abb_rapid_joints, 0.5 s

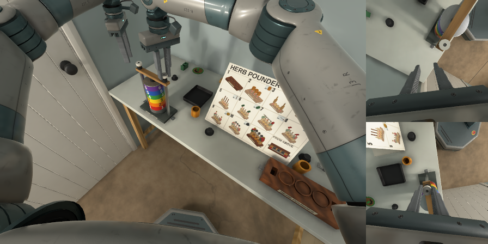R joints 101 -9 -91 60 -80 93 -153, 639 163 265, 0 0 -100, -66 75 0, 26. L joints 99 36 -92 58 -86 96 -58, 762 366 257, 0 0 -100, -99 -16 0, 41. Torso joints 708. Base. Head 8 52. Camera 132 13 626, 61 9 -79, 14 -99 0
T_ROB_R: MoveAbsJ [101.0,-8.8,-90.9,59.7,-79.5,92.9,-152.8], vmax, fine, tool0;
T_ROB_R: g_MoveTo 25.9;
T_ROB_L: MoveAbsJ [98.8,35.6,-91.6,58.0,-86.1,96.4,-58.4], vmax, fine, tool0;
T_ROB_L: g_MoveTo 40.5;
Set_torso [707.9];
Set_base [0.0,0.0,0.0];
Set_head [8.1,52.0];

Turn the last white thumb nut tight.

T_ROB_R: MoveAbsJ [101.7,-8.9,-92.4,59.5,-78.2,92.0,-134.5], vmax, fine, tool0;
T_ROB_R: g_MoveTo 22.2;
Set_base [-0.1,0.1,0.0];
